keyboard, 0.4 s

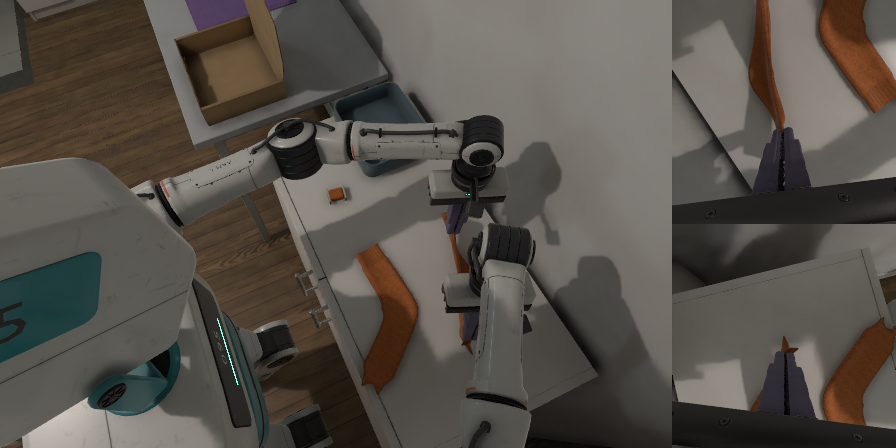R 213 774 140, 3 97 -26, -100 3 -2, 2. L 207 775 354, 3 99 -10, -100 3 -1, 3. Base. Camera 855, -4 90 43, 100 5 0

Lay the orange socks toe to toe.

R> a49 r43 s37 x2 L> a45 r44 s35 e1 x3
